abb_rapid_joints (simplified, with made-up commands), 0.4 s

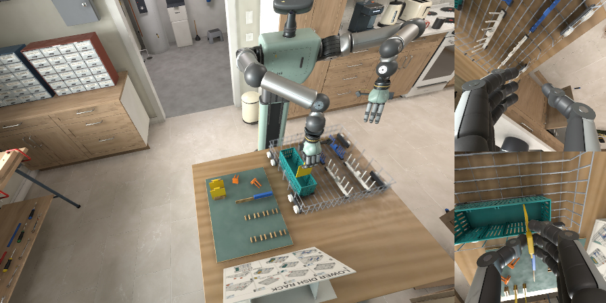R joints 105 5 -113 69 -71 16 147, 640 -19 211, 12 1 -99, 98 15 13, 3, tips 0 -12 145, 23 6 147, 0 9 147, -23 7 146. L joints 135 69 -120 128 -82 5 107, 471 343 300, 28 1 -96, -73 64 -21, 35, tips 0 27 145, 23 -26 146, 0 -26 146, -23 -26 147. Torso joints 835. Base. Camera 1220 -365 1014, -66 -3 -75, 6 99 -10
T_ROB_R: MoveAbsJ [105.5,4.8,-112.8,69.2,-71.2,15.7,146.8], v10, fine, tool0;
T_ROB_R: g_MoveTo 2.9;
T_ROB_R: Set_thumb [0.0,-12.0,144.9];
T_ROB_R: Set_index [23.0,6.0,146.7];
T_ROB_R: Set_middle [0.0,8.7,146.9];
T_ROB_R: Set_ring [-23.0,7.4,146.2];
T_ROB_L: MoveAbsJ [134.5,68.8,-119.6,128.3,-81.6,5.3,107.2], v10, fine, tool0;
T_ROB_L: g_MoveTo 35.5;
T_ROB_L: Set_thumb [0.0,27.1,145.0];
T_ROB_L: Set_index [23.0,-26.0,146.3];
T_ROB_L: Set_middle [0.0,-26.0,146.3];
T_ROB_L: Set_ring [-23.0,-25.9,146.5];
Set_torso [834.6];
Set_base [0.0,0.0,0.0];

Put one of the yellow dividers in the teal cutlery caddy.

T_ROB_R: MoveAbsJ [104.9,5.2,-112.6,69.8,-70.8,14.8,147.7], v20, fine, tool0;
T_ROB_R: g_MoveTo 0.0;
T_ROB_R: Set_thumb [0.0,-0.4,140.2];
T_ROB_R: Set_index [23.0,0.4,144.8];
T_ROB_R: Set_middle [0.0,-0.2,143.1];
T_ROB_R: Set_ring [-23.0,2.3,144.6];
T_ROB_L: g_MoveTo 35.8;
T_ROB_L: Set_thumb [0.0,27.6,145.2];
T_ROB_L: Set_index [23.0,-26.3,146.3];
T_ROB_L: Set_middle [0.0,-26.4,146.4];
T_ROB_L: Set_ring [-23.0,-25.6,146.6];
Set_base [0.0,0.1,0.0];
